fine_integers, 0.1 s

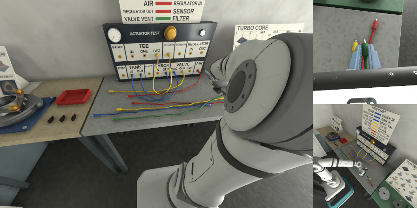R 409 -312 922, 16 -67 -72, -97 -24 1, 12. Base. Camera 5 139 1278, 72 -10 -69, -14 -99 0
40900,-31233,92230,20137,-15647,8040,1231,0,0,0

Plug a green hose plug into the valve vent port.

44049,-30123,92811,21710,-14065,8792,33,-1,1,2
